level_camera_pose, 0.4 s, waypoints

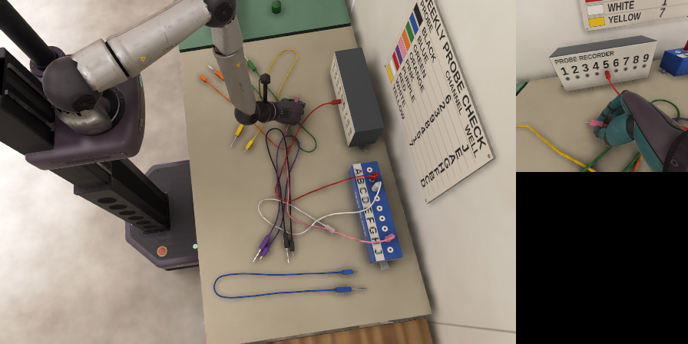R 67 1153 645, 19 74 64, 96 0 -29, 1, tips 15 36 124, 16 58 125, 7 45 63, -10 42 56, -22 41 51. Base. Camera 1168, -5 94 33, 100 5 0
R517788411519574564596500471001t500500500i500500500m500500500r500500500l500500500 B500500500

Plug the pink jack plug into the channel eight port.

R518779410527574561593497463000t503518494i503483493r500500499
